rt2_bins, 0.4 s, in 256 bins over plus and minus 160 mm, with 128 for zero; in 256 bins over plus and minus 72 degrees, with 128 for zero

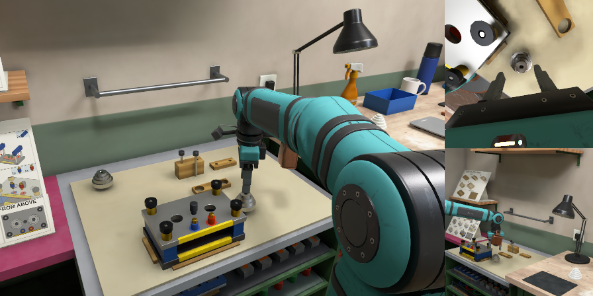R 444 -315 105, 0 1 -100, 64 -77 -1, 61. Camera 8 333 601, 56 -69 -45, -77 -64 4

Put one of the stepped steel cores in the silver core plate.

0 128 126 124 128 128 128 113
